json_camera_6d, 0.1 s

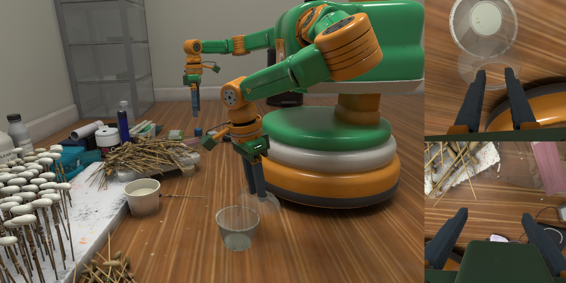R -59 -117 1085, 4 94 34, 6 -34 94, 80. L 100 112 632, 22 90 39, -37 -29 88, 27. Camera 428, -4 -94 -33
{"right": {"position": [-0.059, -0.117, 1.085], "rotation": [-0.998, 0.018, 0.065, 0.055, -0.341, 0.938], "gripper": 0.080}, "left": {"position": [0.100, 0.112, 0.632], "rotation": [-0.902, 0.337, -0.269, -0.372, -0.292, 0.881], "gripper": 0.027}}

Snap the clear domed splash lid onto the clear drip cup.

{"right": {"position": [-0.059, -0.117, 1.085], "rotation": [-0.998, 0.018, 0.065, 0.055, -0.342, 0.938], "gripper": 0.080}, "left": {"position": [0.078, 0.118, 0.623], "rotation": [-0.874, 0.430, -0.226, -0.372, -0.292, 0.881], "gripper": 0.033}}
